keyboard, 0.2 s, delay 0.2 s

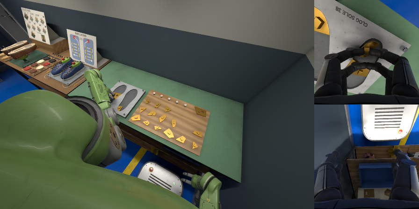R 240 848 -18, 0 100 0, -89 0 46, 126, tips 18 -74 147, 18 74 147, -18 74 147, -18 -74 147. L -389 680 531, 2 100 4, -100 2 3, 7, tips 18 11 130, 18 -11 130, -18 -5 129, -18 5 129. Base. Head 27 54. Camera 1534, 0 81 58, 100 0 0

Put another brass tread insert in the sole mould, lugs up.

L> d1 f5 s1 x7
